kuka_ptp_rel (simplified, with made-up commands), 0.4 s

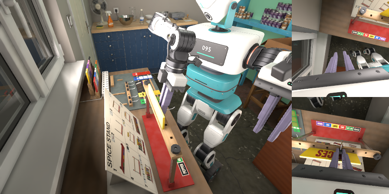R joints 116 -13 -102 55 108 -91 90, 512 89 267, 20 -9 -98, 42 91 1, 13. L joints 125 63 -95 90 106 -115 -154, 425 388 342, 1 1 -100, -7 -100 -1, 24. Torso joints 353. Base. Camera 826 418 664, -47 -65 -60, -80 60 -3

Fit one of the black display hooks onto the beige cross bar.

R: PTP_REL {A1 -0.81, A2 0.27, A3 -0.34, A4 1.03, A5 -0.59, A6 0.86, A7 0.70}
R: GRIP(0.1)
